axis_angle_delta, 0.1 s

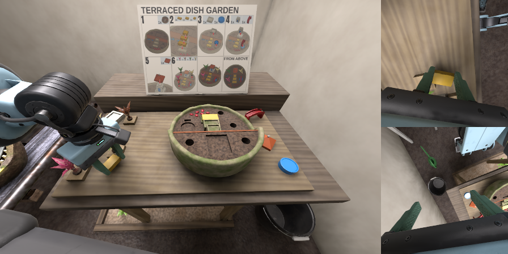R 276 -380 371, 0 0 -100, 0 100 0, 110. L 378 256 50, -1 0 -100, -96 27 1, 43. Base. Head 9 46. Camera 238 13 379, 69 11 -72, 16 -99 0

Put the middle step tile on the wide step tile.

right position: 0.0 0.0 0.0
left position: 0.7 -1.6 1.6; rotation: 0.00 0.00 1.00 1.0; gripper: 3.3
base: 0.0 0.0 0.0
